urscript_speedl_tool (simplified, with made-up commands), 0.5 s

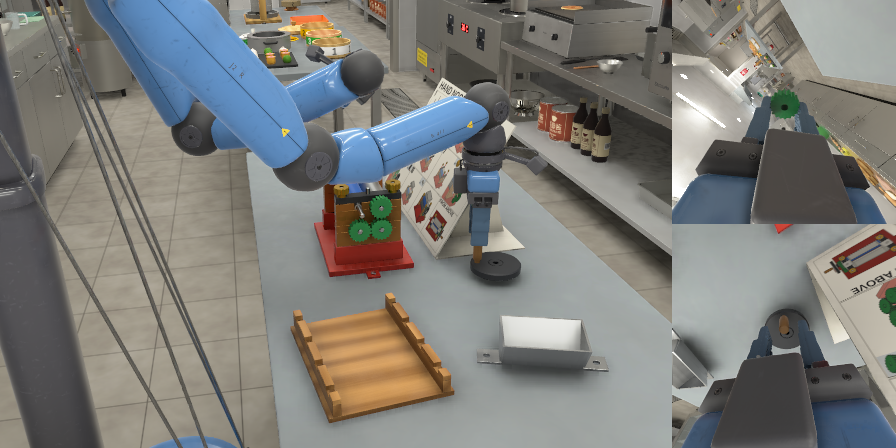R 228 518 1055, 0 100 0, 12 0 99, 39. L 5 334 1370, -14 34 93, -70 63 -34, 36. Base. Camera 600, -2 42 91, 100 4 0

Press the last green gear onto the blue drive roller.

right: speedl(in_tool([-0.001, 0.000, 0.071, 0.00, 0.00, 0.00]), a=5)
right: rq_move(148)
left: speedl(in_tool([0.000, 0.000, 0.000, 0.00, 0.00, 0.00]), a=5)
left: rq_move(255)
set_base([0.000, 0.000, 0.000])
